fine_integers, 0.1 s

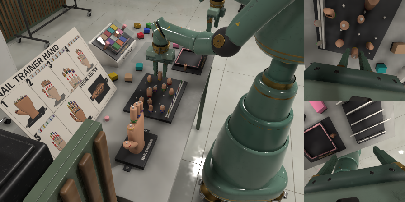R 366 -189 107, 0 0 -100, 0 -100 0, 110. L 454 204 42, -1 -1 -100, 99 17 -1, 28. Base. Camera 46 1017 693, 36 -65 -67, -87 -49 1
36581,-18880,10682,31415,1,-8,11000,45442,20382,4223,-20212,-24020,193,2841,0,0,0

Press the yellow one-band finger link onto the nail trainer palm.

36576,-18885,10680,31416,0,-4,11000,45439,20409,4212,-20221,-24037,164,0,5,-14,0
